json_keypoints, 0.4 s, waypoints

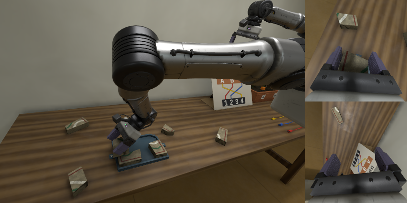R 444 23 467, 2 15 -99, 79 60 11, 94. L 202 661 91, -22 70 -68, 95 31 1, 71. Base. Camera -257 651 536, 85 -23 -47, -21 -97 10
{"right": {"points": [442.3, 4.9, 585.2, 399.3, -11.1, 460.5, 489.6, 57.5, 472.7]}, "left": {"points": [229.2, 576.7, 172.3, 245.8, 674.9, 91.3, 159.0, 646.4, 90.5]}, "base": [0.0, 0.0, 0.000]}

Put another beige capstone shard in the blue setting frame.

{"right": {"points": [442.4, 5.0, 585.2, 399.5, -11.1, 460.5, 489.7, 57.5, 472.8]}, "left": {"points": [221.5, 480.2, 164.7, 237.3, 576.3, 83.5, 158.7, 554.3, 83.3]}, "base": [0.0, 0.1, 0.000]}
